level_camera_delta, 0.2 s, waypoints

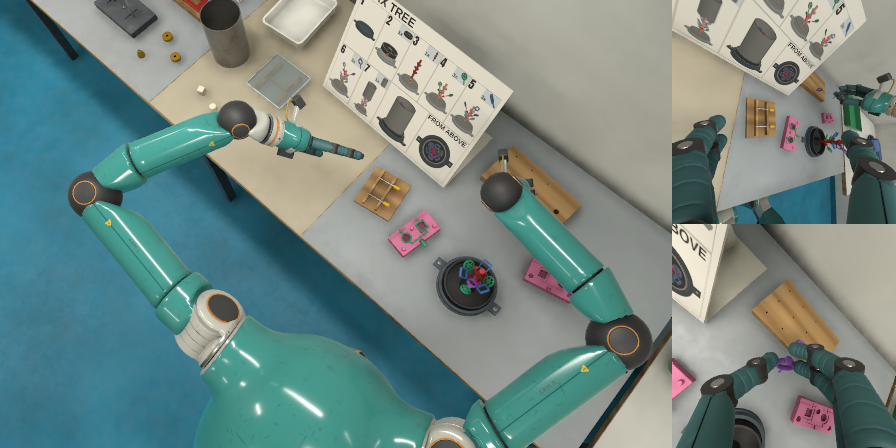R 362 1085 442, 34 87 36, 93 -36 -2, 13, tips 0 -15 145, 12 13 145, -12 17 147. L -10 1037 516, 78 62 3, 56 -69 -46, 126, tips 0 73 146, 12 -71 147, -12 -72 147. Base. Camera 1236, -1 95 32, 100 1 0

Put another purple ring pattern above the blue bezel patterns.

R460489456482478507487t500503499i500500500m500495499 L500500500500500500500t500500500i500500500m500500500
